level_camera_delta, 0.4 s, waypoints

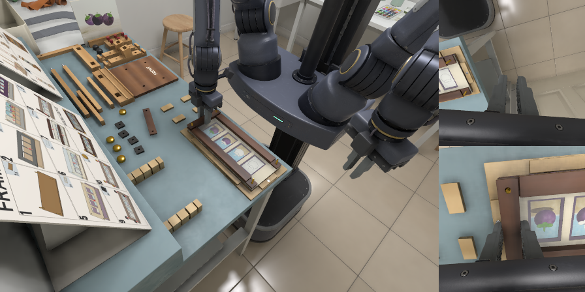R -9 590 615, 0 100 0, 67 0 -75, 23. L 315 419 303, -1 100 -1, 37 0 -93, 13. Base. Camera 634, 5 77 64, 100 -7 0

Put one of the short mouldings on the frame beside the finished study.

R500505500500500500490 L499500501 B500500500
